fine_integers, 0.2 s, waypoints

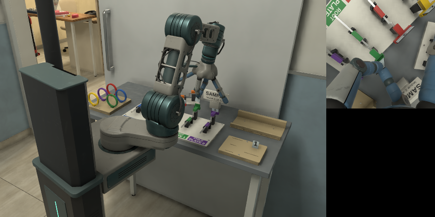R 495 -52 136, -3 17 -98, 99 17 0, 0, tips 0 -7 156, 123 0 139, 0 7 157, -126 0 136. Base. Camera -541 -725 682, 68 58 -45, 65 -76 1
49506,-5150,13607,-19333,-22970,-1691,0,0,-678,15640,12321,0,13892,0,703,15666,-12609,0,13610,0,0,0

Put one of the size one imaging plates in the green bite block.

49530,-5151,12799,-19488,-22987,-1897,0,0,1427,14287,12325,0,13901,0,-2629,12915,-12658,0,13573,9,0,-1
